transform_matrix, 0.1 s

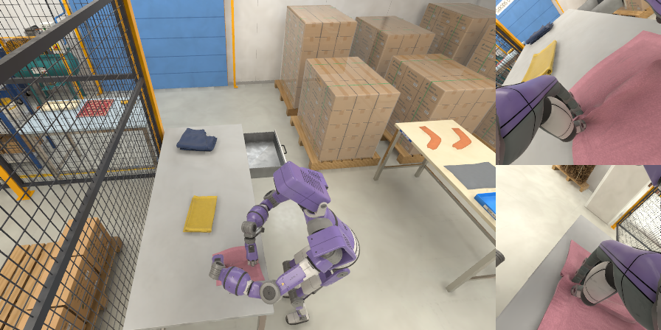R 354 1 818, 0 0 -100, -2 100 0, 0, tips 15 43 122, 20 57 125, 5 56 124, -12 52 122. L 545 17 816, 0 -4 -100, -4 100 -4, 1, tips 16 -43 122, 20 -60 125, 4 -58 124, -12 -55 121. Base. Camera 474 728 2262, -8 -73 -68, -99 11 1
right matrix: -1.000 -0.021 0.003 0.354 -0.021 1.000 0.001 0.001 -0.003 0.001 -1.000 0.818; gripper: 0.000; thumb: 0.015 0.043 0.122; index: 0.020 0.057 0.125; middle: 0.005 0.056 0.124; ring: -0.012 0.052 0.122
left matrix: -0.999 -0.040 0.003 0.545 -0.040 0.999 -0.035 0.017 -0.002 -0.035 -0.999 0.816; gripper: 0.001; thumb: 0.016 -0.043 0.122; index: 0.020 -0.060 0.125; middle: 0.004 -0.058 0.124; ring: -0.012 -0.055 0.121
base: 0.000 0.000 0.000

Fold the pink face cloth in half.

right matrix: -1.000 -0.021 0.003 0.354 -0.021 1.000 0.001 0.001 -0.003 0.001 -1.000 0.827; thumb: 0.019 0.068 0.109; index: 0.020 0.039 0.117; middle: 0.005 0.048 0.121
left matrix: -0.999 -0.036 0.002 0.546 -0.036 0.999 -0.033 0.018 -0.001 -0.033 -0.999 0.822; gripper: 0.000; thumb: 0.019 -0.066 0.110; index: 0.020 -0.042 0.118; middle: 0.004 -0.050 0.121
